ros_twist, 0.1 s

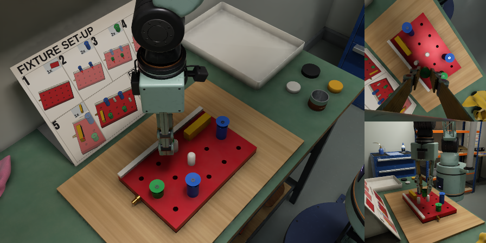R 511 435 140, 1 1 -100, -71 71 0, 33. Camera 129 766 823, 45 -45 -77, -72 -69 -1

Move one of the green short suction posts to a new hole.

twist: {linear: {x: -0.141, y: -0.140, z: 0.032}, angular: {x: 0.00, y: 0.00, z: 0.00}}
gripper: {position: 0.000}
